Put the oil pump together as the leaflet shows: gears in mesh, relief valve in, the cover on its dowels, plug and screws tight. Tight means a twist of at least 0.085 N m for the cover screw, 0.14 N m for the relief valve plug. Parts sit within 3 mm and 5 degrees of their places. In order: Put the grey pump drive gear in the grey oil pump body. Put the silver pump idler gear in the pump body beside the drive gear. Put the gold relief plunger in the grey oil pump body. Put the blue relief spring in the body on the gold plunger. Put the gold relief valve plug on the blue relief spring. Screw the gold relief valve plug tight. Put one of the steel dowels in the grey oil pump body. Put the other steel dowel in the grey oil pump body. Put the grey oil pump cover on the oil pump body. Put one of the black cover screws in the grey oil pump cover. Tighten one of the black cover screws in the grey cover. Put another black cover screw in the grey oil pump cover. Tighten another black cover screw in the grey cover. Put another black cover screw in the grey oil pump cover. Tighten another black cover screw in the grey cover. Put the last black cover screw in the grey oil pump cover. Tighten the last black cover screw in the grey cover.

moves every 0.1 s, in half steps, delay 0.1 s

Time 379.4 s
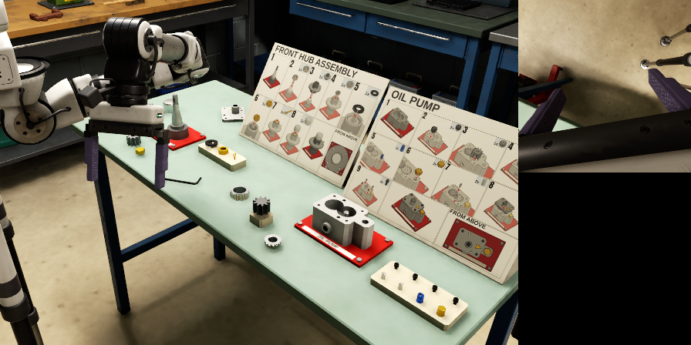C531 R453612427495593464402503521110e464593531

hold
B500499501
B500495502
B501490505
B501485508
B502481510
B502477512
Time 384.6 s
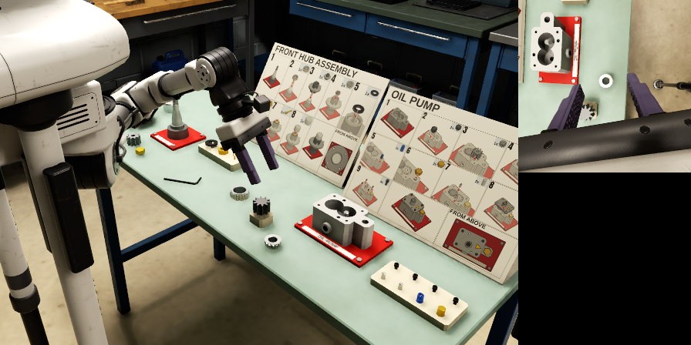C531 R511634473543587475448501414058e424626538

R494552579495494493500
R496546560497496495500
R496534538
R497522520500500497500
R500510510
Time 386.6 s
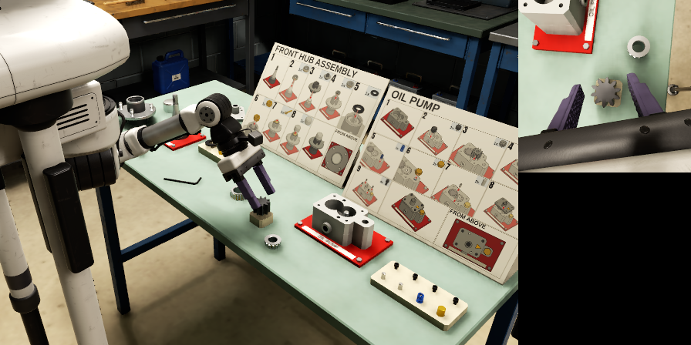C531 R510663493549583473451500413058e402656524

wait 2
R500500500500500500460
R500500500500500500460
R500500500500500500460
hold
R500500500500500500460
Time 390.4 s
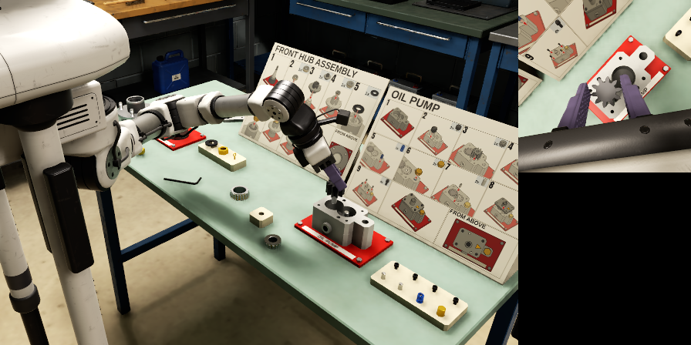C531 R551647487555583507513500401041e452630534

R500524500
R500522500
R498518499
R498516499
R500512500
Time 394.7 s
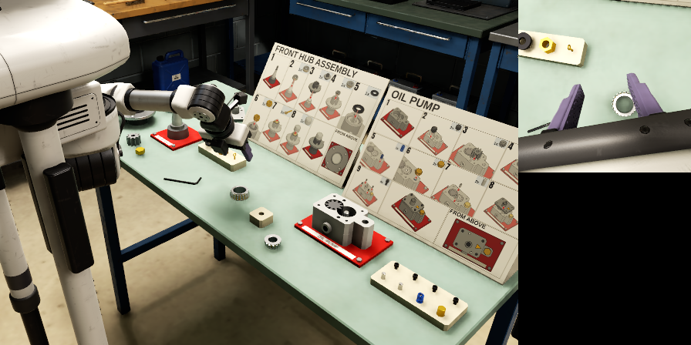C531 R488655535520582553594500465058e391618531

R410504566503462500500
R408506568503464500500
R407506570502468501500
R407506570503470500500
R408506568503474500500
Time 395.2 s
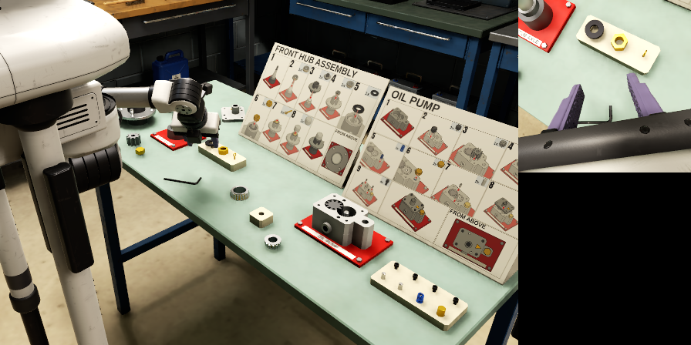C531 R466656551505581559600500492058e376618522

R408508568504478501500
R408508568504482501500
R408508568504484501500
R411508568503486500500
R411510568503490500500
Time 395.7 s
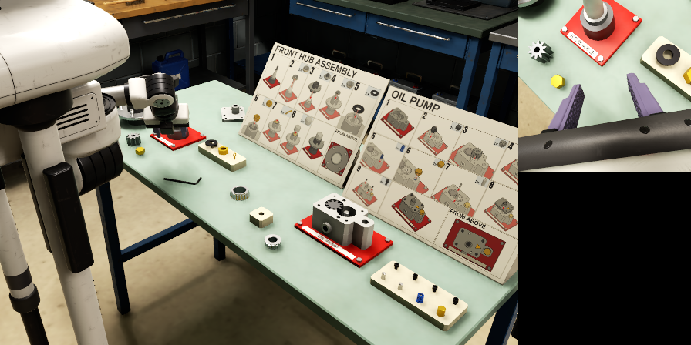C531 R439658570493579561599500511058e359620505

R411512568504492501500
R411514568
R414516564502498501500
R426516556502498501500
R441514545503498500500
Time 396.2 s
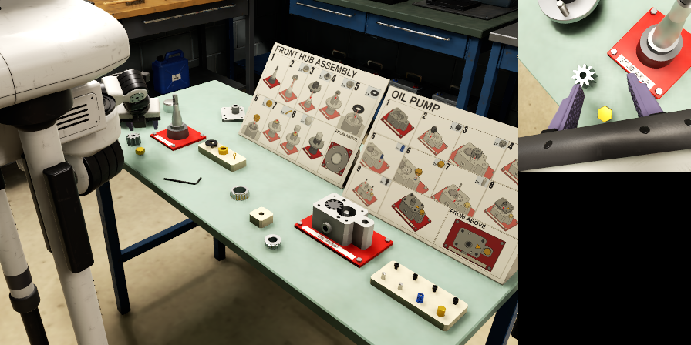C531 R417662586490578562599501515058e352622495

R461510530
R476506517
R491504508
R498502503
hold
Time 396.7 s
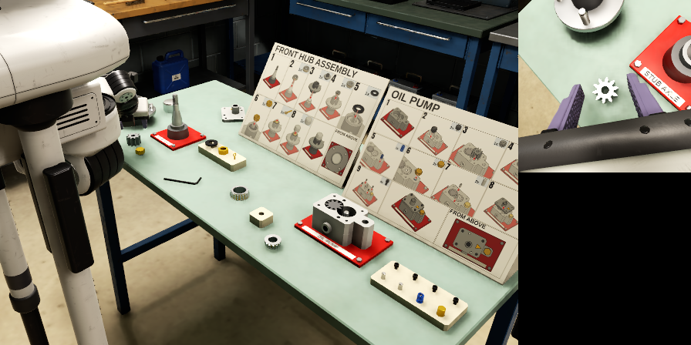C531 R411664591490577563599500516058e351624493

hold
R498512503502500501500
R495524506
R495530506
R495528506e500508497
R498520503
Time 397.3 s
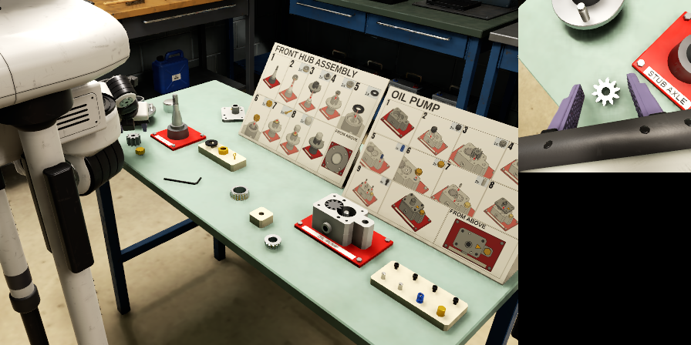C531 R410668592489577563599501516058e351626493

R499514502
R500508500
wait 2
R500500500500500500460
R500500500500500500460
R500500500500500500460
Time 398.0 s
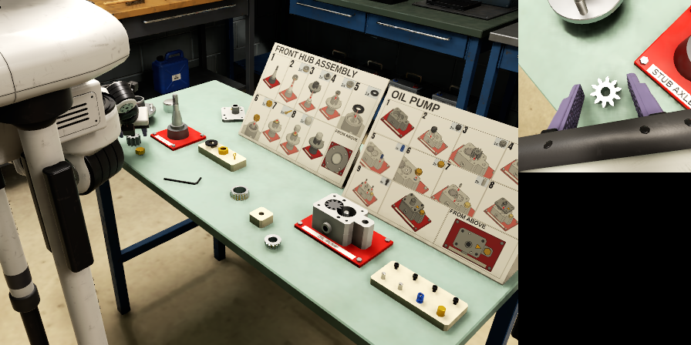C531 R409671592489577563599501516058e351627493

hold
R500500500500500500460
R500500500500500500490
R500500500500500500490
R500500500500500500490
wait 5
R503484500500502500500
R510466497500506500500
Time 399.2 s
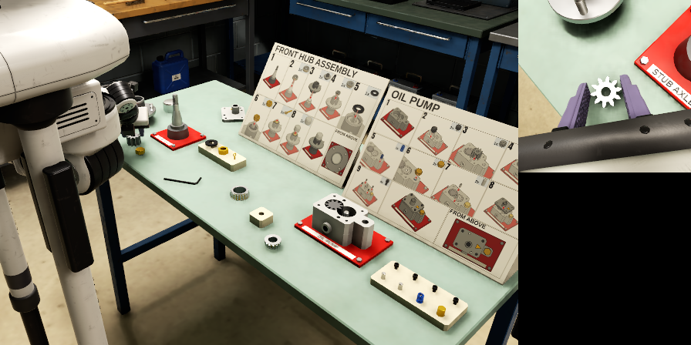C531 R409671592489577563599501516041e351626493

R531452483500512500500
R556448468500520500500
R577452454500526500500
R588460447500530500500
R593468440500534500500
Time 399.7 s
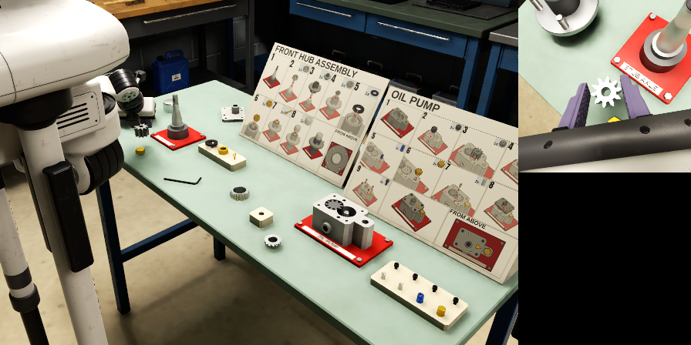C531 R420660587498577564600500503041e351621494

R595474437500536500500e510482516
R596478436500536500500e512484520
R596480436500538500500e513486523
R595484435500538500500e517490526
R593484433500538500500e522492530
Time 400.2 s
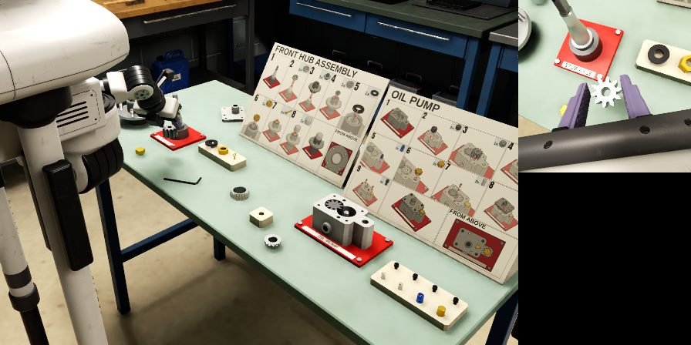C531 R448653569520577561595501468041e354617500

R594486432500538500500e526494535
R594490432498536499500e528494539
R593490430498536499500
R593488430500534500500
R591490429500532500500
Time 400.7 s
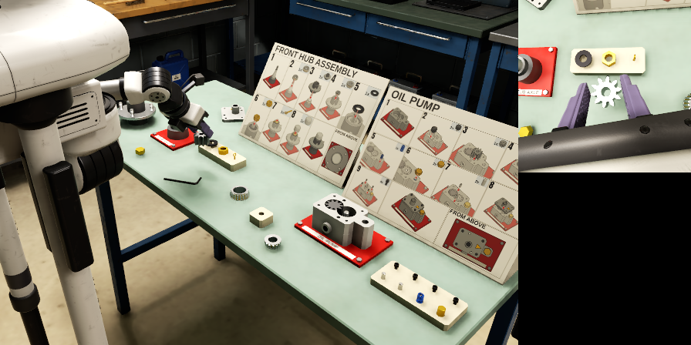C531 R473650552539577551579501439041e363615511

R590492431500530500500
R590494431500528500500
R591494429500526500500
R590494428500524500500
R588496430498522499500e589488552
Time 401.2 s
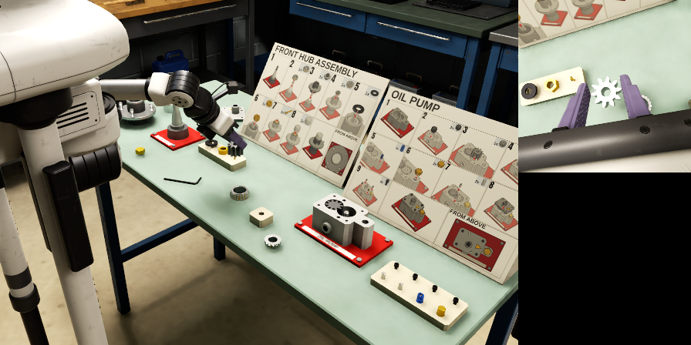C531 R495648536549577541563501422041e377613523

R587496428500520497500e595488547
R587498428501516498500e605484544
R587498428500514500500
R587500428499512502500
R585498427500510500500
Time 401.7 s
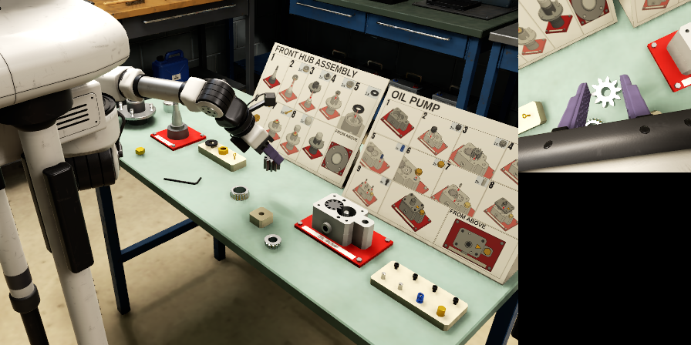C531 R518648517555577532549501413041e404609536

R584502426500508500500
R582504427498506499500
R581506426498504499500
R579506422501504498500
R576508423
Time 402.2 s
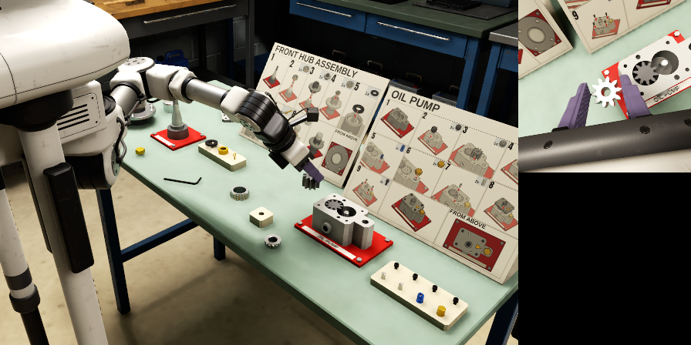C531 R541649498557577527543500410041e437608539

R563510433500502500500
R548510446
R530508462
R517506475
hold
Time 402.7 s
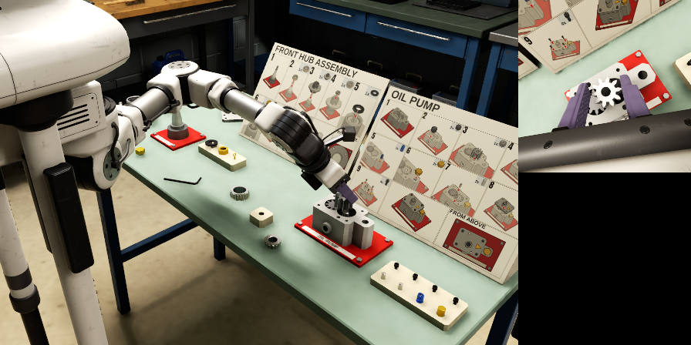C531 R556651483557577527542501409041e461608533

R502500497
hold
hold
R499502502
R500506503
R502510501
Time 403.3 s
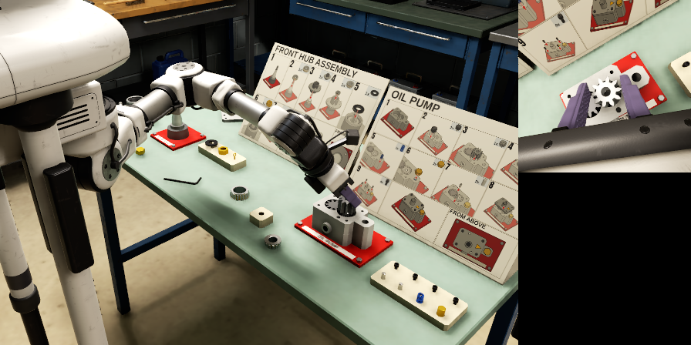C531 R557652481557577527542501409041e463608532

R502508501
R500506500
R500506500
hold
R500504500
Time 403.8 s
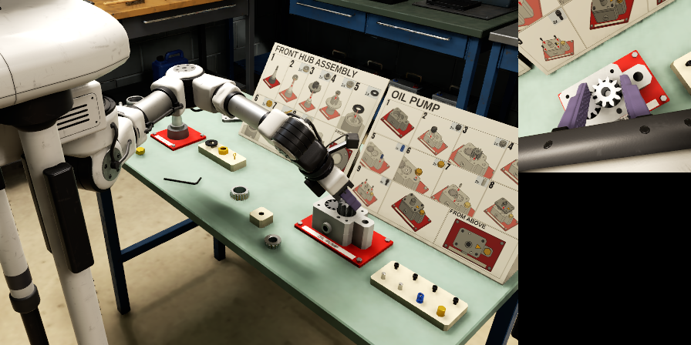C531 R557654482557577527542501409041e463609532

hold
hold
hold
R500508500
R500516500
